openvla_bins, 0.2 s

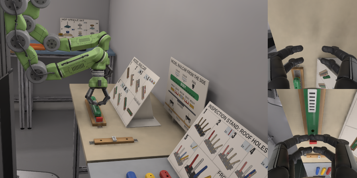R -184 85 1520, -2 100 9, 96 0 28, 10, tips 18 -14 131, 18 12 131, -18 8 130, -18 -8 130. L -209 -71 1916, -9 94 33, 96 -1 28, 45, tips 18 31 131, 18 -31 130, -18 -31 131, -18 30 130. Base. Camera 681, 9 -94 -33

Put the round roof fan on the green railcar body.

128 128 128 128 128 128 0 128 128 128 128 128 128 128 128 128 128 128 128 128 128 128 128 128 128 92 128 128 128 128 128 128 128 128 128 128 128 128 128 128 128
